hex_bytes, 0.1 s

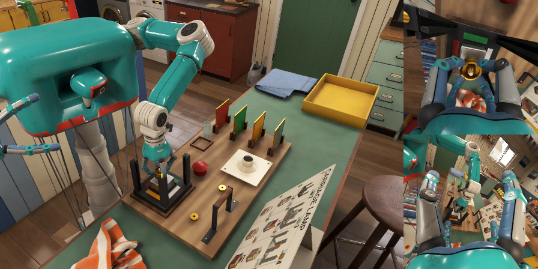R -340 354 499, 71 7 70, 66 26 -70, 126, tips 0 -73 123, 72 0 123, 0 72 123, -72 0 123. L -122 637 661, 3 100 7, 91 -6 41, 34, tips 0 24 123, 23 0 123, 0 -24 123, -24 0 123. Camera 1628, 1 60 80, 100 -2 0

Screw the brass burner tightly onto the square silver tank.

8008008008008008000008008008008008008008008008008008008008038078217FC7EE7FED8F800800800800800800800800800800800800
